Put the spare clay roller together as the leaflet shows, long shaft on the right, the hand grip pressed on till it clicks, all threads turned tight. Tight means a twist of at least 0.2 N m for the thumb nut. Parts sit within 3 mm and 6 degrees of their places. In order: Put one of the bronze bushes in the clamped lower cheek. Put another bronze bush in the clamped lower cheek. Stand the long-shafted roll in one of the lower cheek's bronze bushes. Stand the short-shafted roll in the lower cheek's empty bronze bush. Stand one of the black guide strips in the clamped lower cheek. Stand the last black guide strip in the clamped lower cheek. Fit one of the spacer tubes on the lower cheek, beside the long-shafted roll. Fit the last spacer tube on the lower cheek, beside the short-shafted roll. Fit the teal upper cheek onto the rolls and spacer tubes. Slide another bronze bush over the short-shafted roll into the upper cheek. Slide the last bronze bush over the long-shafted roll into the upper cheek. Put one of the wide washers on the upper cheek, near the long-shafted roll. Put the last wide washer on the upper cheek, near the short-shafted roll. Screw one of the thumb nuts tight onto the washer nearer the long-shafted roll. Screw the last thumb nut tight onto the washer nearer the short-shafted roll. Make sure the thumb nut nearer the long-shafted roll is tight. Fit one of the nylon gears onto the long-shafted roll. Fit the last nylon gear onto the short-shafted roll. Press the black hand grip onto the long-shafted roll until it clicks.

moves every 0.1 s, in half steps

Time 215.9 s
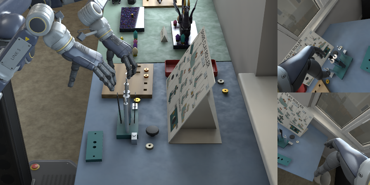C534 R462678522500600500600500499096t515488623i521606624m504606625r487607622l472604602e384683513 L477719602506600496413507549061t515491624i524415625m506415625r490460565l479460559e467671695

L463488417501486502500e492486395
L461514414501480502500e484504383
L458532416501474502500e475518379
L456546424501472502500e467526384
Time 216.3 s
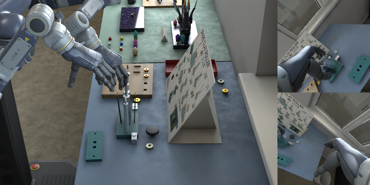C534 R462678522500600500600500499096t515488623i521606624m504606625r487607622l472604602e384683513 L469721583505600498407505536068t515495624i524412625m506412625r490460566l479460559e463671670

L452558433499472503500e462530399
L452566440499472503500e455534408
L456576452501472502500
L461584463501472502500
